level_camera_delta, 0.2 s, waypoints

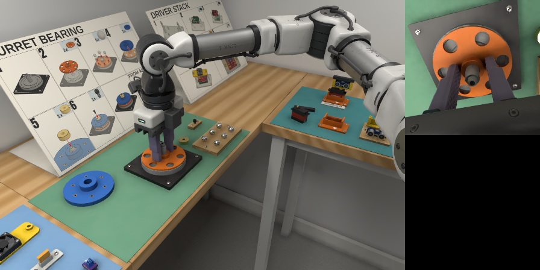R -90 415 589, 0 100 1, 53 0 85, 34. Base. Camera 453, 0 53 85, 100 0 0

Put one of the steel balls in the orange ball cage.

R500480500500500500500 B500500500
